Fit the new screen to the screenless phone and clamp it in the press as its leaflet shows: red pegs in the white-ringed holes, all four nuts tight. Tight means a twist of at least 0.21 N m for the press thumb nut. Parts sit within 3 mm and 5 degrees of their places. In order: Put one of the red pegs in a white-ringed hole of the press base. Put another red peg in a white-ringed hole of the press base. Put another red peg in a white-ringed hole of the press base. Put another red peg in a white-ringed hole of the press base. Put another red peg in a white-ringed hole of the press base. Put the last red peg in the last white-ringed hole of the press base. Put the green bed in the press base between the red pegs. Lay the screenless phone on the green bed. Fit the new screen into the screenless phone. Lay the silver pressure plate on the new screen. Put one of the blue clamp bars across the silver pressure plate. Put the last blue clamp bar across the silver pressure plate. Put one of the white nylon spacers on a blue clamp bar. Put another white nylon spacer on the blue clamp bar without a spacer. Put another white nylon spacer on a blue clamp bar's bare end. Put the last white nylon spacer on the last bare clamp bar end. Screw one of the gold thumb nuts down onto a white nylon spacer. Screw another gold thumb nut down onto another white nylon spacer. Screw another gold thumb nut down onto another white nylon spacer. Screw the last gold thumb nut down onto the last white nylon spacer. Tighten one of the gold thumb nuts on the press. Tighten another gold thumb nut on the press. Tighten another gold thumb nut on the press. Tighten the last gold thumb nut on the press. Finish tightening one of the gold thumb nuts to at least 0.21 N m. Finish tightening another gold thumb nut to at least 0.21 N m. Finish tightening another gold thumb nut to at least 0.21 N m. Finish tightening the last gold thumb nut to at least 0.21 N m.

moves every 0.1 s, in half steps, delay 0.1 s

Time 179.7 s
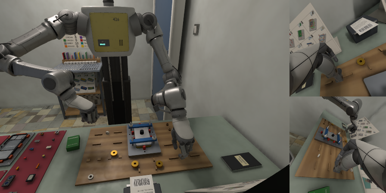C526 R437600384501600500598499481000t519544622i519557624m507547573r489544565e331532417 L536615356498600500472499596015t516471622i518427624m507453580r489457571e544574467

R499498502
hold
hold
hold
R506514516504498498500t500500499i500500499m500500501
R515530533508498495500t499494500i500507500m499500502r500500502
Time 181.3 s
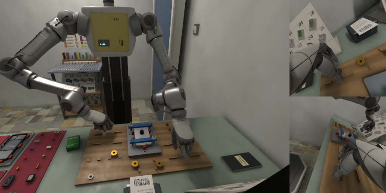C526 R445627405508598518599494486017t516528622i517574624m506547580r489543572e338548422 L536615356498600500472499596015t516471622i518427624m507453580r489457571e544574467

R499504497i500499500
R500500493
R499498490
R498498492
R498498492
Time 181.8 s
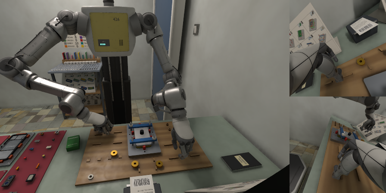C526 R445628403509598518599494486015t516528622i517574624m506547580r489543572e339548421 L536615356498600500472499596015t516471622i518427624m507453580r489457571e544574467

R498498492
R499496494
R501492498
R502484501499498502500
R503480499499494502500
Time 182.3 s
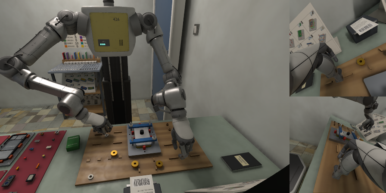C526 R445627401509598518599494486015t516528622i517574624m506547580r489543572e339546420 L536615356498600500472499596015t516471622i518427624m507453580r489457571e544574467

R505486496500490500500
R509492494500486500500
R510496492500484500500
R510496492500484500500
R508494491500486500500
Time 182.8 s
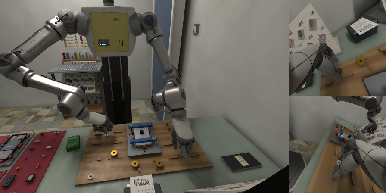C526 R447625399506598519600494497015t516528622i517574624m506547580r489543572e342541414 L536615356498600500472499596015t516471622i518427624m507453580r489457571e544574467

R507494493500486500500
R510496492500484500500e530480472
R510496492500484500500
R509494494500486500500
R506496494502490501500
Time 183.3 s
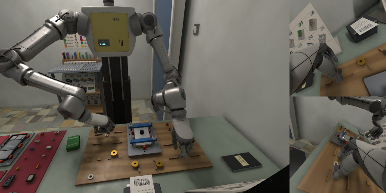C526 R449624396504598519599494511015t516528622i517574624m506547580r489543572e349536408 L536615356498600500472499596015t516471622i518427624m507453580r489457571e544574467

R505496496500494500500
R502496501500496500500
R501498503
hold
hold
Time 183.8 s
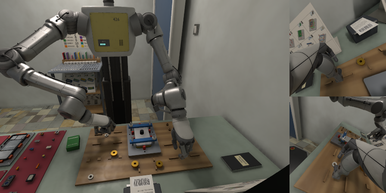C526 R450624396503598520599494516015t516528622i517574624m506547580r489543572e351536406 L536615356498600500472499596015t516471622i518427624m507453580r489457571e544574467

R499498502
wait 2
Lt500501501i500499502m500500501
Lt498507506i499490508m500500511
Lt496520512i501477512m498485537
Lt494532510i503470509m499461550
Lt495530504i505472502m500438540
Li506485499m502456518
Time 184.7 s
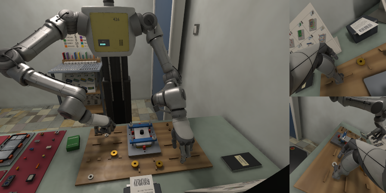C526 R450624396503598520599494516015t516528622i517574624m506547580r489543572e351536406 L536615356498600500472499596052t512490634i518404636m505440617r489457571e544574467

Li505493499m502474502
Lt499504499m501489500
hold
Lt500497500i501502500m500503500
R501506503 L502498501500498500500t501492501i500505501m500510500
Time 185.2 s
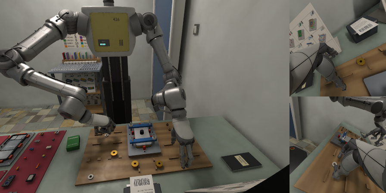C526 R450624396503598520599494516015t516528622i517574624m506547580r489543572e351536406 L536615356498600500472499596104t509510633i525388635m507388635r489457571e544574467

R500514504 L504498498499494497500t502490501i500508500m500512500
R500520504 L502496497499492497500t502490500i500510500m500511500
R499520502 L502498497499494497500t502490500i500510500m500510500
R499516502 L503498499499496497500t502490500i500510500m500510500
R499510502 Lt502490500i500510500m500511500
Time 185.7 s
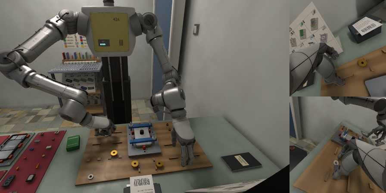C526 R450628396503598520599494516015t516528622i517574624m506547580r489543572e353538407 L537615355500600500468500595078t511496634i525400635m507404635r489457571e543574466

R501504503 Lt502489500i500511500m500511500
Lt502490500i500511500m500511500
Lt502490500i500511500m500505500
Ri500499500 Lt501491500i500510500m500505500
Rt501504500i501495500 Lt500498500i500505500m500504500
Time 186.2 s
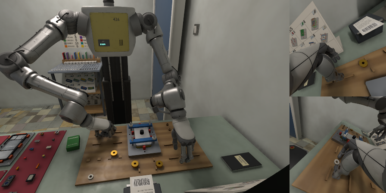C526 R450629396503598520599494516015t516528622i517574624m506547580r489543572e353539407 L537615355500600500467500594046t513481634i525417636m507420635r489457571e543574466

Lt500498500i500503500
Rt501504500i501495500 Lt500499500i500502500
Rt500504500i500495500 Lt500493499i500505499m500503499r500500498
Rt501504500i500495500 Lt500499500i500501500m500500499r500500501
Rt500504501i500495500 Lm500499500r500500501
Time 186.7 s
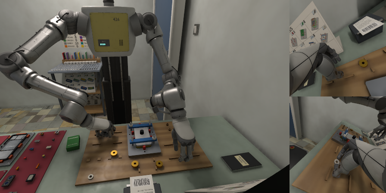C526 R450629396503598520599494516008t517533622i519568624m506547580r489543572e353539407 L537615355500600500467500594034t514475634i525425635m507424635r489456570e543574466

Rt501504501i501495500
Rt500501500i500498499 Lt500501500
Rt500504498i501495497m500500499r500500498
Rt500504498m500500497r500500497
Rt501506498i501495498m500500496r500500497
Rr500500497 L499498502
